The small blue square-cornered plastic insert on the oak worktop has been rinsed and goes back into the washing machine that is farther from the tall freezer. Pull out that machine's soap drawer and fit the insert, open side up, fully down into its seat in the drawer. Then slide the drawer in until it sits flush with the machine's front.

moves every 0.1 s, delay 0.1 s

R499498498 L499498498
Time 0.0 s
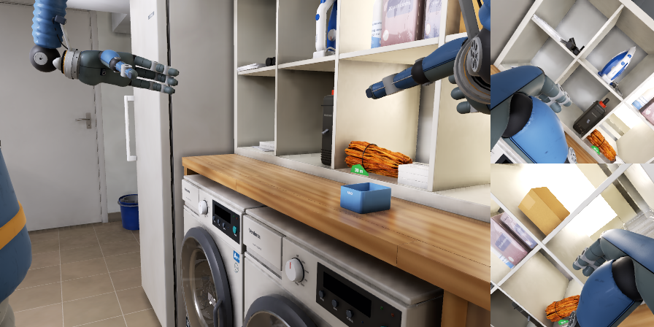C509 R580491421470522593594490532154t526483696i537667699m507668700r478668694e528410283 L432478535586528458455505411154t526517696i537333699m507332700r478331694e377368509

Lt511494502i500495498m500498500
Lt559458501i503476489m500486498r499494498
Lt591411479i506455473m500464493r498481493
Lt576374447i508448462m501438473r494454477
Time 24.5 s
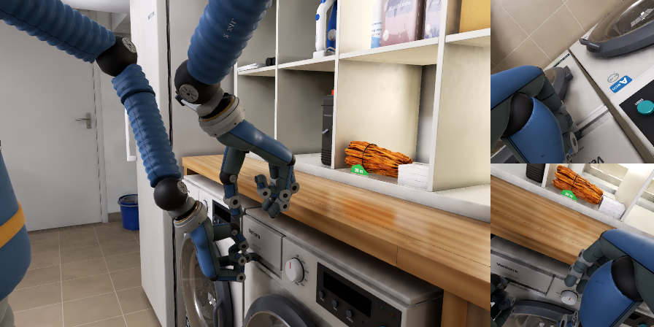C509 R506556453495598517592498538055t526534698i541615699m511616699r481565606e516425347 L506607504590526534525403507000t536430629i532424698m510430620r482436607e412467512

L504497502
L504497502i500501499
L500498500
L495499497i500501499
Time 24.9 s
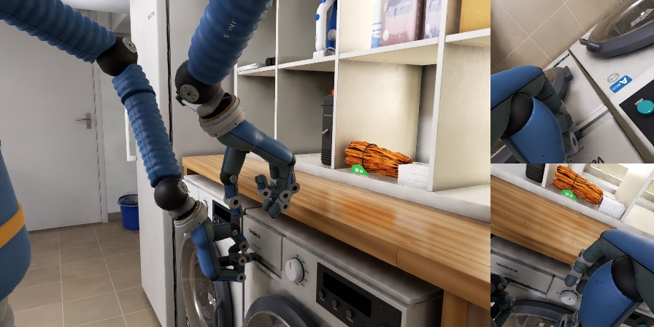C509 R506556453495598517592498538055t526534698i541615699m511616699r481565606e516425347 L506607504590526534525403507000t536430629i532424698m510430620r482436607e412467512

L486499492i500499500
L475498487
L461494480
L452490476i500498501e483500510
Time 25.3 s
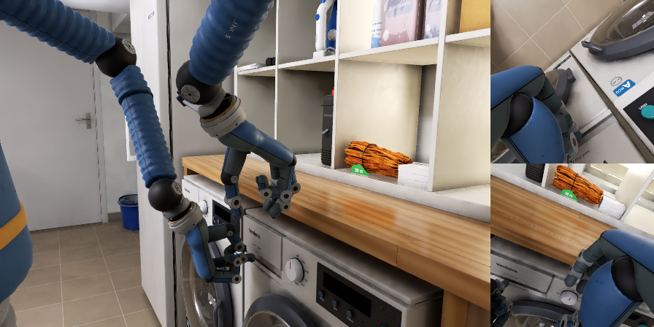C509 R506556453494598517592498538055t526534698i541615699m511616699r481565606e516425347 L502607501590525534525403507000t536430629i532424698m510430620r482436607e410467514

R499498498 L447486473
L448483473i500499500
L457484477i500501500
L467488482
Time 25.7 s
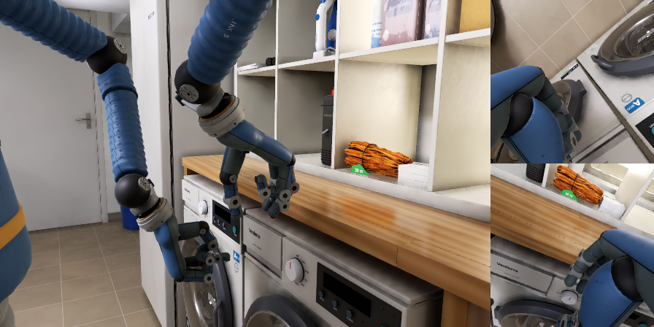C509 R506556453494598517592498538055t526534698i541615699m511616699r481565606e516425347 L484602493590526534525403507000t537430629i532423698m510430620r482436607e403466518

L482493489
L491497495
Li500501500
hold
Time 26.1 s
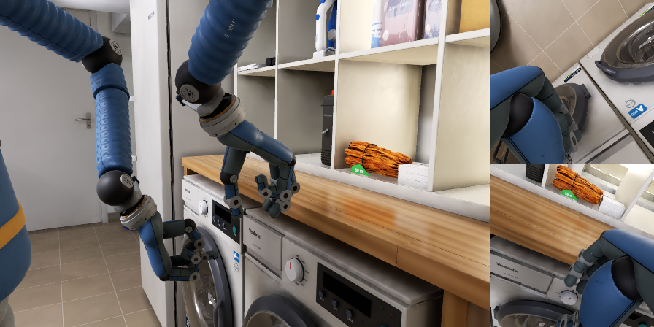C509 R506556453494598517592498538055t526534698i541615699m511616699r481565606e516425347 L478600489591525534524403506000t537429628i532423698m510430620r482436607e399466520

Li500501500
hold
hold
hold
L499498499i500501500
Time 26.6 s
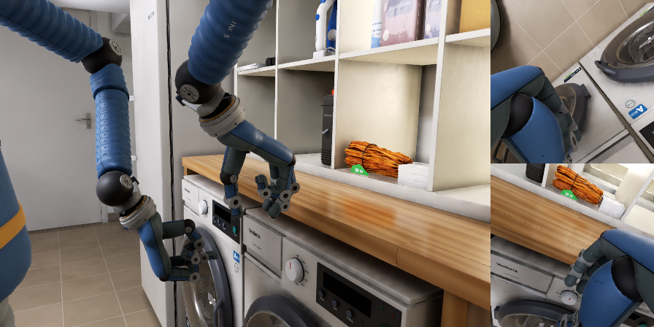C509 R506556453494598517592498538055t526534698i541615699m511616699r481565606e516425347 L477600489591525534524403506000t537429628i532424698m510430620r482436607e399466520

hold
Li499500500
Li499500500
Li500501500
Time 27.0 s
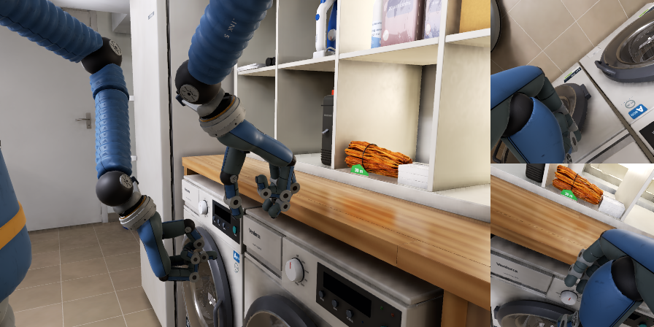C509 R506556453494598517592498538055t526534698i541615699m511616699r481565606e516425347 L477600489591525534524403506000t537429629i532423699m510430620r482436607e398466520

Li500501500
hold
hold
hold
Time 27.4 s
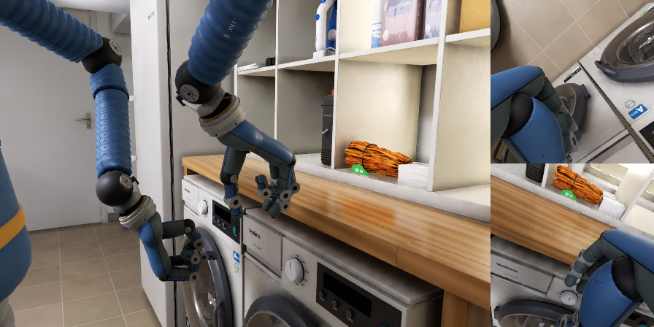C509 R506556453494598517592498538055t526534698i541615699m511616699r481565606e516425347 L477600489591525534524403506000t537430629i532423699m510430620r482436607e398466520

hold
hold
hold
hold
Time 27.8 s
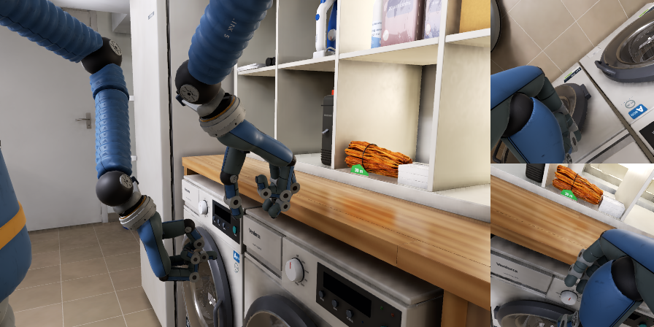C509 R506556453494598517592498538055t526534698i541615699m511616699r481565606e516425347 L477600489591525534524403506000t537430629i532423699m510430620r482436607e398466520

done
